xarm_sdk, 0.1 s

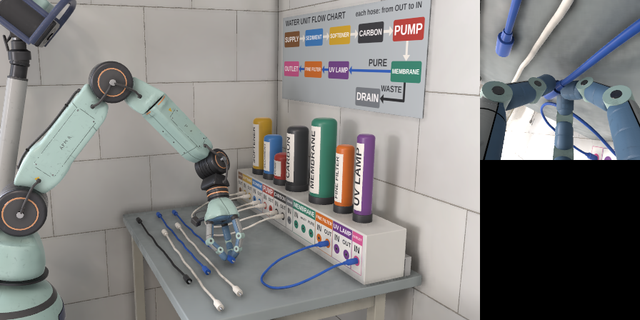R 447 -160 30, -2 -53 -85, 99 7 -7, 6, tips 0 -14 145, 5 7 141, -5 9 144. Base. Camera 4 -1270 523, 39 90 -20, 92 -39 0
arm.set_servo_cartesian([447.2, -160.4, 30.4, -175.2, 32.0, 96.8])
arm.set_gripper_position(33)
arm.move_thumb(0.0, -13.6, 145.1)
arm.move_index(4.7, 6.9, 141.3)
arm.move_middle(-4.7, 9.3, 144.0)
base.move(0.0, 0.0, 0.0)

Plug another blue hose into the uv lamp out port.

arm.set_servo_cartesian([459.1, -173.6, 68.3, -174.2, 31.4, 109.3])
arm.set_gripper_position(168)
arm.move_thumb(0.0, 13.4, 127.1)
arm.move_index(-17.3, -10.0, 120.4)
arm.move_middle(22.3, -12.7, 117.0)
base.move(-0.1, 0.0, 0.0)
